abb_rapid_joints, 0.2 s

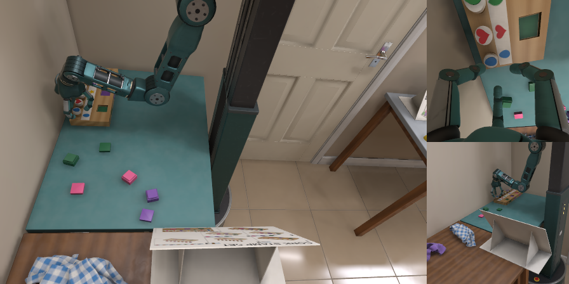R joints -6 12 105 -27 -86 -141, 487 -6 90, 0 0 -100, -79 62 0, 51, tips 0 -34 152, 29 17 152, -29 17 152. Torso joints 709. Base. Camera 129 788 919, -16 -62 -77, -99 5 16
MoveAbsJ [-6.3,11.6,104.7,-27.1,-85.8,-141.0], vmax, fine, tool0;
g_MoveTo 51.3;
Set_thumb [0.0,-34.3,151.8];
Set_index [29.4,17.0,151.9];
Set_middle [-29.1,16.8,152.0];
Set_torso [708.8];
Set_base [0.0,0.0,0.0];

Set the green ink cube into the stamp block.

MoveAbsJ [-13.9,8.9,107.4,-27.3,-86.0,-140.6], vmax, fine, tool0;
g_MoveTo 68.0;
Set_thumb [0.0,-42.6,152.6];
Set_index [36.3,21.3,152.4];
Set_middle [-36.9,20.8,152.7];
Set_base [-0.1,-0.1,0.0];
